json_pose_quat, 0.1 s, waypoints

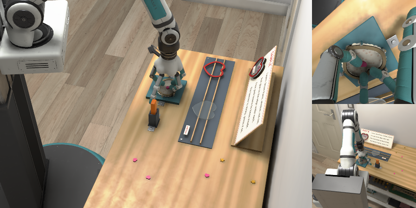R 523 26 22, 0 0 -100, 96 -29 0, 23, tips 0 -20 132, 109 -36 133, 12 16 132, -12 16 133, -112 -36 129. Base. Camera 409 -1326 1273, 4 71 -70, 100 -6 -1
{"arm": {"position": [0.523, 0.026, 0.022], "rotation": [0.000, 0.804, 0.594, -0.001], "gripper": 0.023, "thumb": [0.000, -0.020, 0.132], "index": [0.109, -0.036, 0.133], "middle": [0.012, 0.016, 0.132], "ring": [-0.012, 0.016, 0.133], "little": [-0.112, -0.036, 0.129]}, "base": [0.000, 0.000, 0.000]}

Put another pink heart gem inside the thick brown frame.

{"arm": {"position": [0.522, 0.024, 0.049], "index": [0.113, -0.037, 0.129], "middle": [0.011, 0.015, 0.132], "ring": [-0.012, 0.016, 0.132]}, "base": [0.000, 0.000, 0.001]}
